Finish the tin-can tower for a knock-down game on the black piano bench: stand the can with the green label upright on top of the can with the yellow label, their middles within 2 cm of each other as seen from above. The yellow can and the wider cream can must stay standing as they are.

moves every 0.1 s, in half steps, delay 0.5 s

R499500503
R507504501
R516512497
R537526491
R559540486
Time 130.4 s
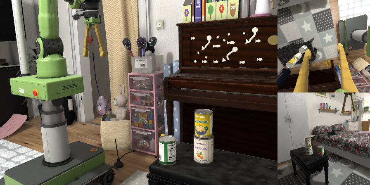C511 R451516546500600500420499560096e377381647

R576552481
R585558479
R588564478
R588566476
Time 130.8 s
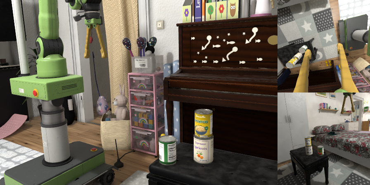C511 R455519545500600500420499560096e380382644

R586566477
R586568477
R586570478
R586572477
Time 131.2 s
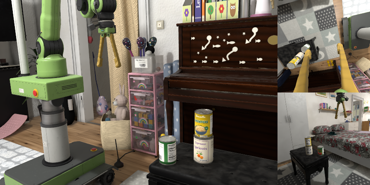C511 R472531540499600500420499560096e395388630

R582572478
R580574479
R578578480
R575580481
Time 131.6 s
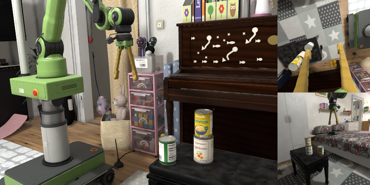C511 R491546535499600500420499560096e412398617

R572584480
R566588481
R557590485
R550590490
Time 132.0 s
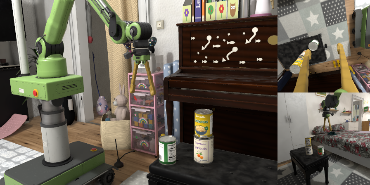C511 R507562529499600501420499560096e427412607

R536580493
R522568495
R510550498
R504534500499500498500
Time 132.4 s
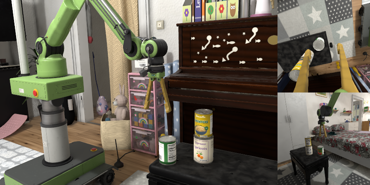C511 R521581525499600501420499560096e440428599

R503516501
hold
hold
R499500503
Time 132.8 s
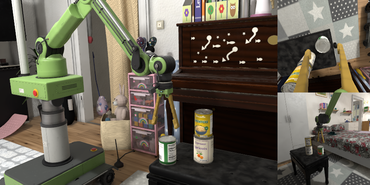C511 R527596524499600500420499560096e447440594

hold
hold
R500500504
hold
hold
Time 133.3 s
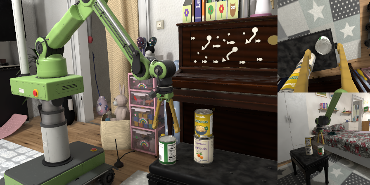C511 R527598524500600500420500560096e448442594

hold
R502510504
R504520505
R504536505
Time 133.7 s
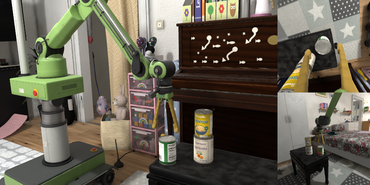C511 R527598524500600500420500560096e448441594

R503548503
R503552503
R503546501
R501538502
R501532502
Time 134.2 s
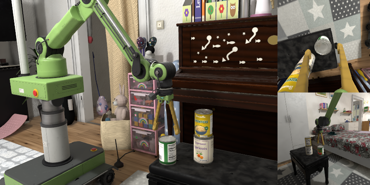C511 R527602525500600500420500560096e449444593

R499520503
R501512502
hold
R501502502
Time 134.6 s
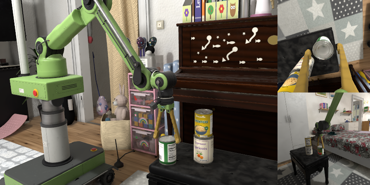C511 R528612524500600500420500560096e452452591

R498500501500500500469
hold
R501500502
hold
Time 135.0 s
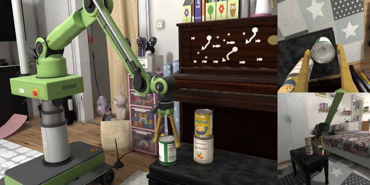C511 R528615525500600500420500560096e453454590

hold
hold
hold
hold
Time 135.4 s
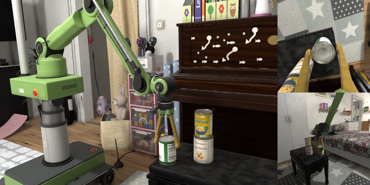C511 R528615524500600500420500560085e453454590

hold
hold
R499492503
R498480505
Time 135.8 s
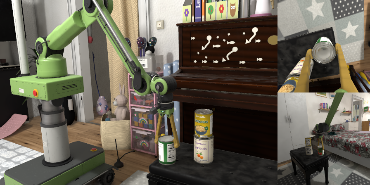C511 R528615524500600500420500560083e453454590

R500458504
R501438502
R501414502
R501398502
R505392502
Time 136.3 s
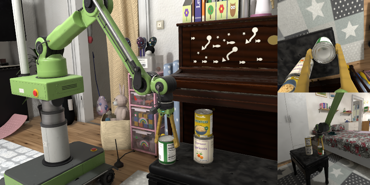C511 R527613525500600500420500560083e452452591

R510394502
R515394505
R521394504
R532398504
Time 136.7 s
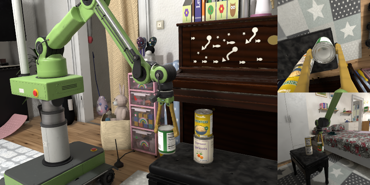C511 R528597525500600500420500560083e448441595

R541400504
R554410505
R569422503
R586442503
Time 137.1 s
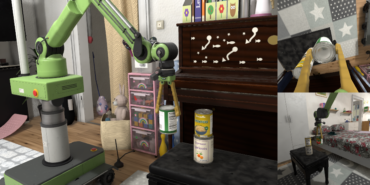C511 R531574525500600500420499560083e442429601

R596462505
R592486507
R580502505
R562516504
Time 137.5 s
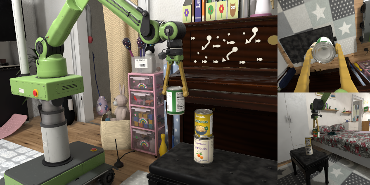C511 R542555525499600501420499560083e442425605

R544522501
R524522501
R507516497
R496506495
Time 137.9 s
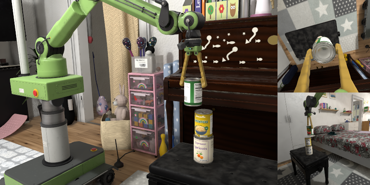C511 R561551526499600500420499560083e451436605

hold
R487496484
hold
hold
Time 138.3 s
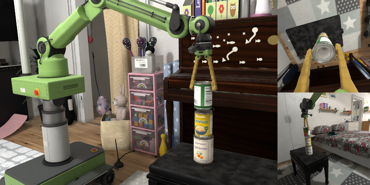C511 R568556527499600500420500560083e455442603

hold
R501496502
R497494499
hold
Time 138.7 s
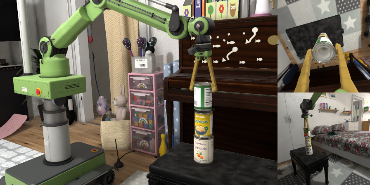C511 R567556525500600501420500560083e454442601

hold
hold
R497500497
R498504494
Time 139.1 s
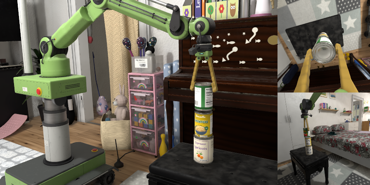C511 R568556526500600500420500560083e454442602

R499506492
R499506492
R498506494
R497506497
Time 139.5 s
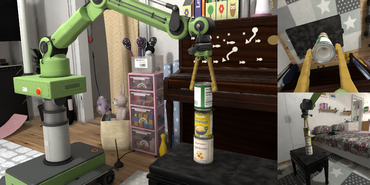C511 R568556526500600500420500560083e454442601

R497506499
R496496502
R498496501
hold
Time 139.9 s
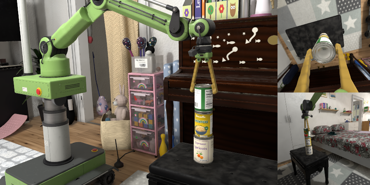C511 R568558525500600500420500560083e454444600

hold
hold
hold
R497500499500500500513
